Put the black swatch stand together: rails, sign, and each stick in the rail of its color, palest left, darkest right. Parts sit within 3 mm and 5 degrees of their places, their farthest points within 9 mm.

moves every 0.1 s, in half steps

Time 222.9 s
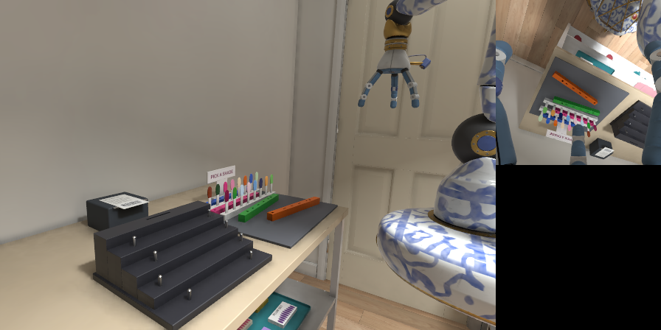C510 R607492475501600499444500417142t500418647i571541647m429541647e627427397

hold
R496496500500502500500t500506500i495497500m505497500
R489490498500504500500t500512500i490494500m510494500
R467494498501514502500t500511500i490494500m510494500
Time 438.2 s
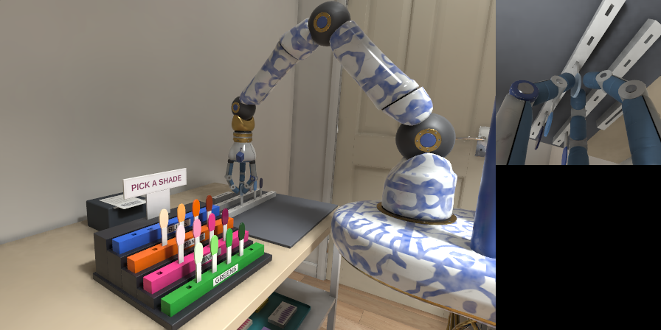C510 R498561480500600500416500555009t500488647i512507647m490506647e547449436

Rt500505500i496497500m505497500
Rt500501500i496497500m506497499
Rt500502499i498499499m503498498
R500498500t500509495i490494494m510493493
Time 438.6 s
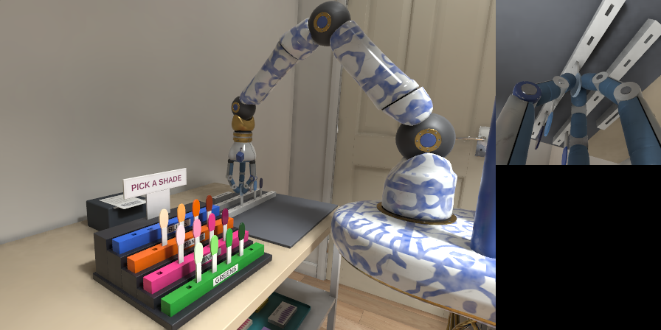C510 R498561480500600500416500555004t500489647i509506647m494505647e547449436

R500486500t500517491i483490488m517489487
R500472500t500520488i479487484m521486483
R499450498i481488485
R497434493t500519488i480487484m520485483
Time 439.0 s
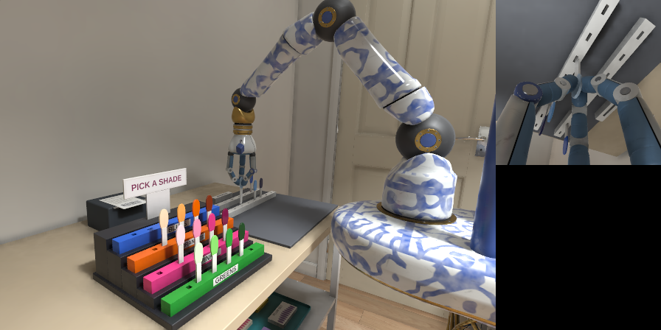C510 R498553479500600500416500555000t500491646i506505645m495504646e550446435

R489426470t500519489i481488485
R478426446499502498500
R464436422
R458446405497502499500e504488454
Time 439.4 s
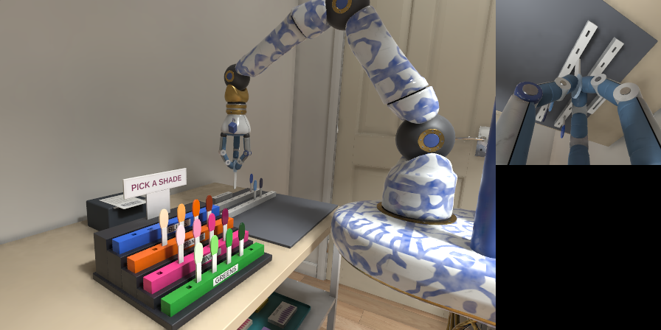C510 R492539467501600500417500556000t500491646i506505645m495504646e554441428

R453456394497502499500
R452464390
R452470390499502498500m519484484
R451472388497502499500
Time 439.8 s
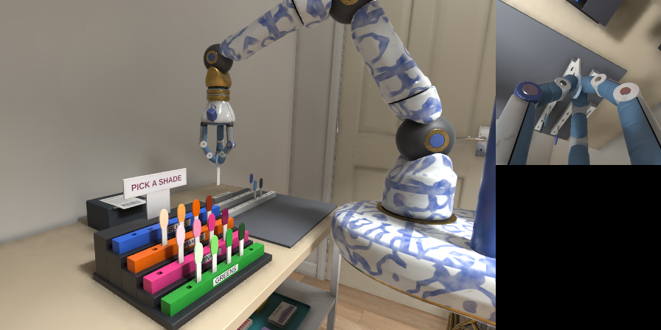C510 R481531444501600500418501557000t500491646i506505645m495504646e553441419

R451476388497502499500
R451478388497502499500
R451480388497502499500
R451484388497502499500
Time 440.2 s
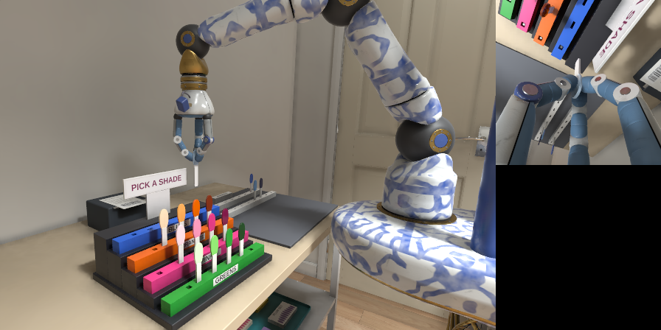C510 R470527421503600499419503558000t500491646i506505645m495504646e548444412

R450490386497502499500
R451494388497502499500
R453504392497502499500
R455518399
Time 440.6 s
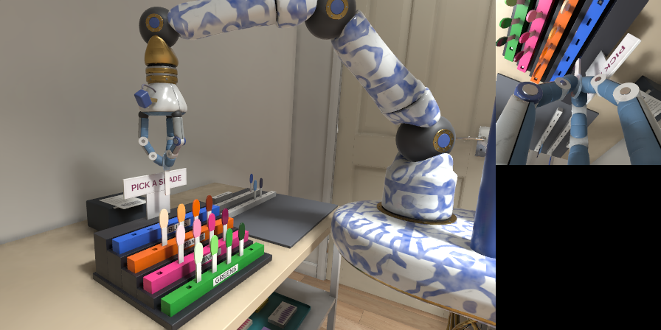C510 R459526398504600498420504560000t500491646i506505645m495504646e538452403

R467534423t501519488m518483484
R477546451498502501500
R490544478
R497534493
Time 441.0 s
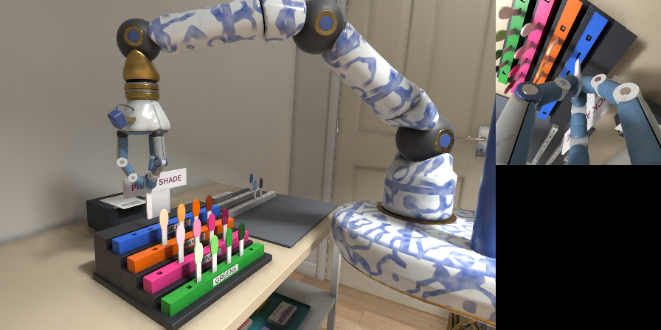C510 R454535389504600497420505560000t500491646i506505644m495504646e532460399

R500518500
R500506500
hold
hold
hold
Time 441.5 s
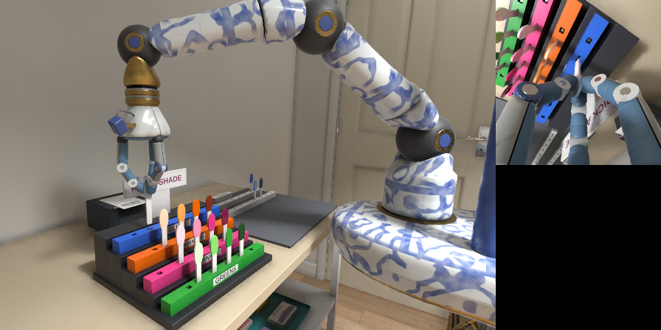C510 R454537388504600497420505560000t500491646i506505644m495504646e532461398

hold
R500502500503498501500t501519488m517482484
R504506499507492502500
R503508497507490502500
R501510497
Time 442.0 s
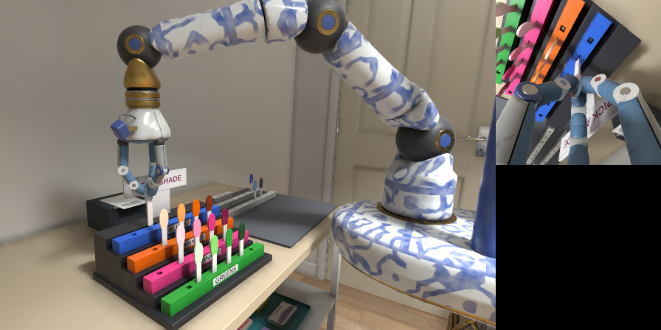C510 R454538388503600501418502557000t500491646i506505644m495504646e532460397

R500512500
R500512500
R500510500501500502500
R500510500
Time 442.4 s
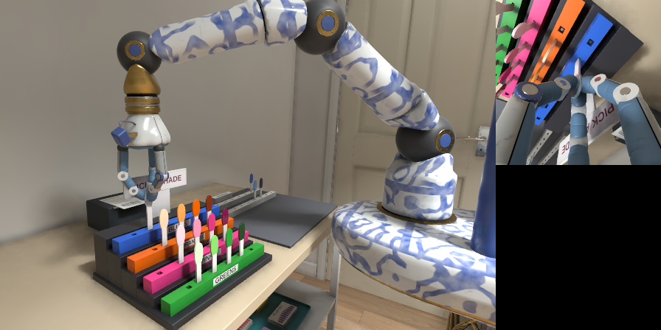C510 R454540388502600501417501556000t500491646i506505644m495504646e532461397

R501510502
R500512500t501520488m516482485
R500512500
R500510500t501520487
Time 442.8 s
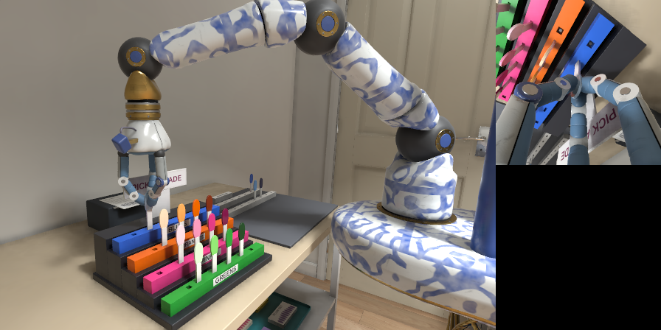C510 R454543388502600501417501556000t500491646i506505644m495504646e532461397

R500508500t501520487
Rt501520487
Rt501520487
Rt501520487m516481485
Rt501520487
Rt501520488
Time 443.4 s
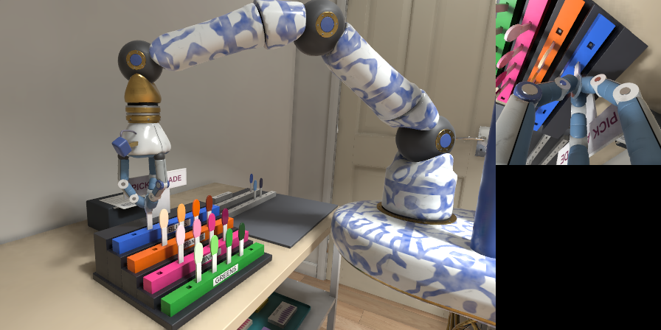C510 R454544388502600501417501556000t500491646i506505644m495503646e532461396

Rt501520488
Rt501520488
Rt501520487
Rt501512494i489493493m510491493
R500498500t500501499i499499499m501499499
Rt500499500i501500500m499500500
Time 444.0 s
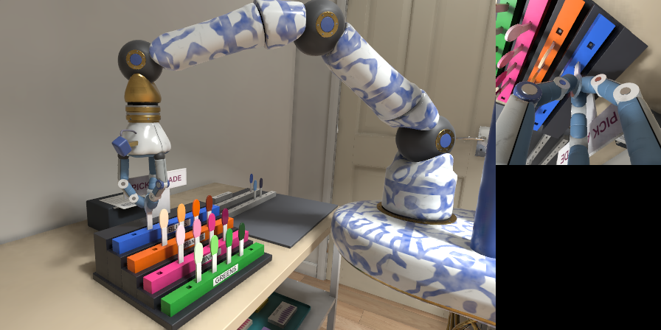C510 R454544388502600501417501556002t500489647i507505645m494504646e532461397

Rt500499500i501501500m499500500
Rt500499500i501501500m498501500
Rt500498499i502501499
R500492500t500492499i508503500m490505499
R501480502t500486499i514506501m484508499
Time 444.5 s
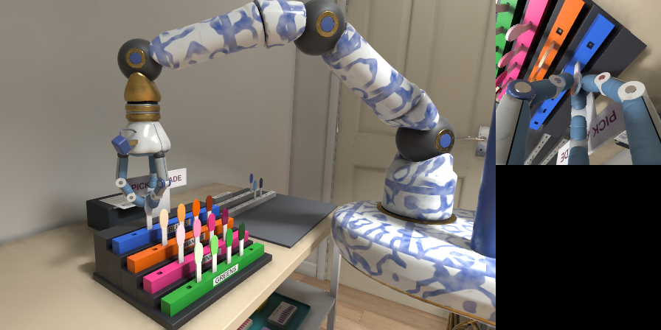C510 R454543388502600501417501556013t500484646i511508645m489507646e532461397

R501464502t500488500i513506502m486507500
R501444504
R508434516t500498501m497502501
R520438542
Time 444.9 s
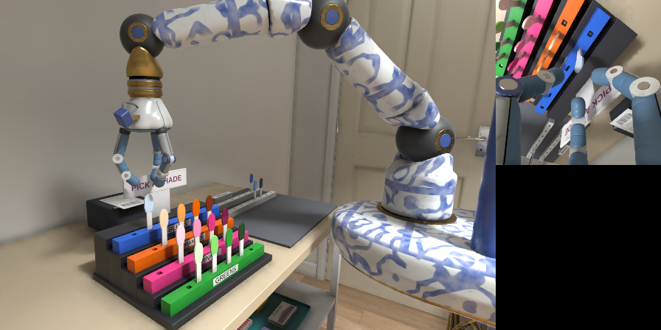C510 R455531390502600501417501556035t500474646i522513646m478513646e534458398

R533452571
R543470597
R551484611
R555492618500500500500
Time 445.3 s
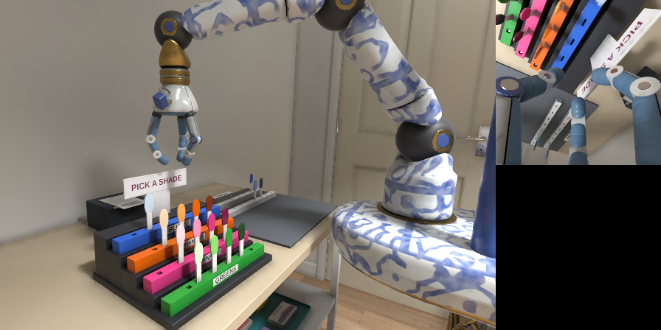C510 R466526411502600501417501556036t500474647i522513646m477513646e543448406

R555500618
R554504619
R554508619
R554512619500498500500
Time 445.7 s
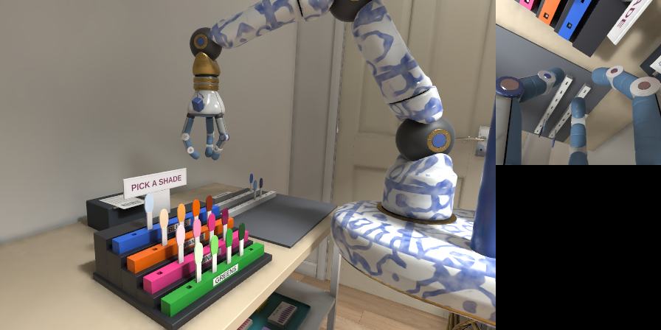C510 R478527435501600500417501556036t500474647i522513646m477513646e552441415

R554514619
R554514619
R553516617
R555520616
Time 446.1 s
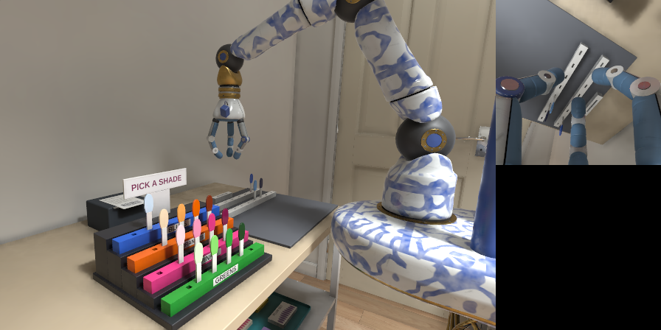C510 R491530460501600500417501555036t500474647i522513646m477513646e557439423

R554524619503500501500
R553526617
R551532613
R551542611500500500500
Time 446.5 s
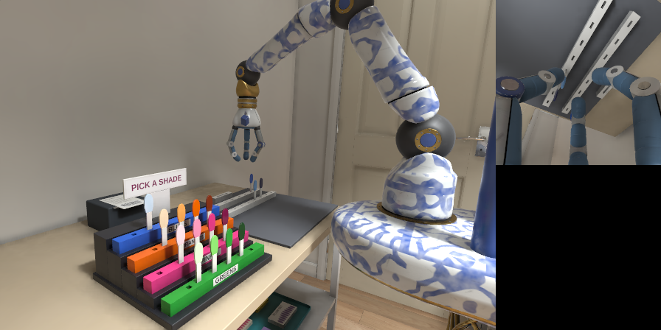C510 R503537483500600500417500555036t500474647i522513646m477513646e558440432

R543552597e483524545
R533564571e478526538
R520564542e479524529
R510550520
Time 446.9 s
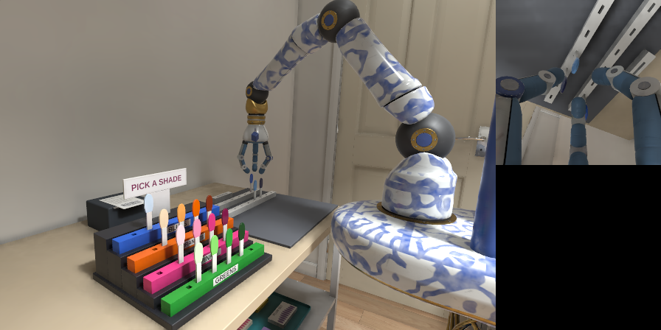C510 R510550497500600499417501555036t500474647i522513646m477513646e554445441

R502530506
R499512498
R499504498
R500500500
hold
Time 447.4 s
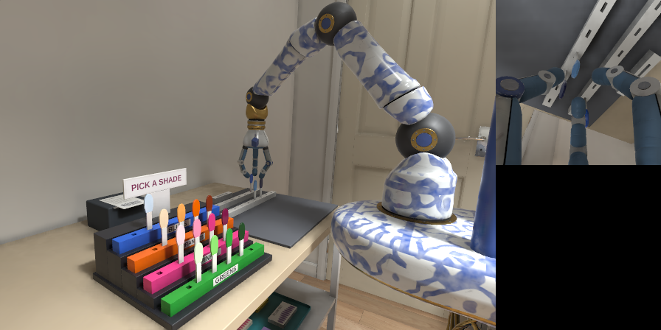C510 R509552497500600500417500555036t500474647i522513646m477513646e553447443

R500504500t500506500i496498500m504498500
R501518497
R500530496t500506500i496498500m504498500
R500534496t500506500i496498500m504497500
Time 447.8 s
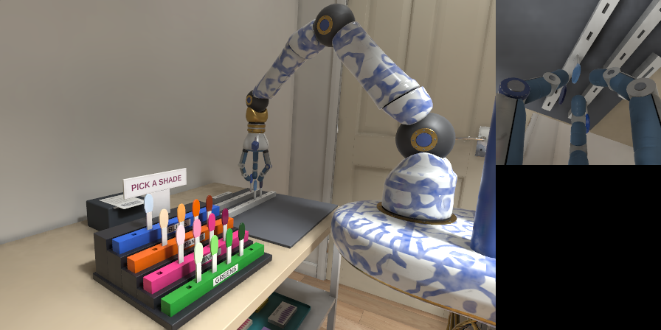C510 R510556496500600500417500555027t500480647i519511646m481511646e552448443

R499530498t500505500i496498500m504498500
R500522500t500506500i496497500m504497500
R500512500t500506500i496497500m504498500
Rt500505500i496497500m504498500
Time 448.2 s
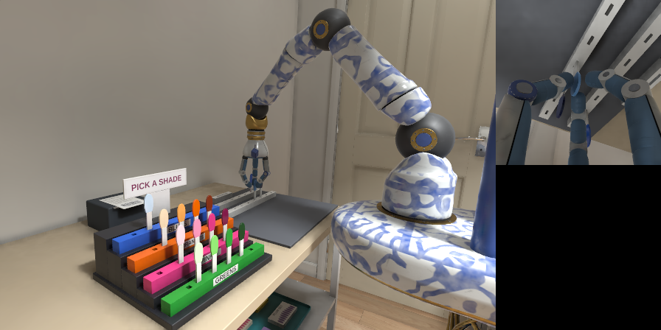C510 R510561496500600500417500555016t500487647i515508647m485509647e550450444

R500502500t500506500i496498500m504498500
Rt500506500i496498500m504497500
Rt500506500i496498500m504497500
Rt500504498i496497498m504497498
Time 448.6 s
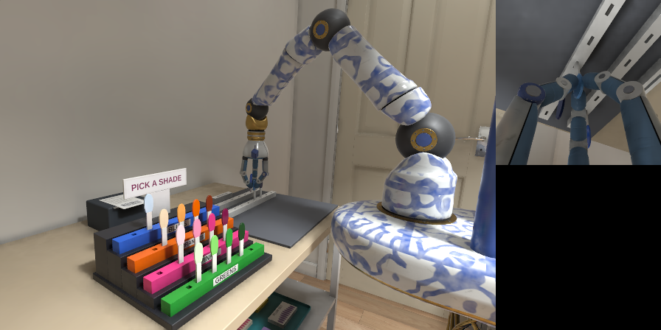C510 R510561496500600500417500555008t500492648i511507647m488507647e550450445

Rt500510493i487491491m513492491
Rt500517488i479487484m521487484
R500494500t500519487i480486484m522486483
R500480500t500520488i484486488m516487488
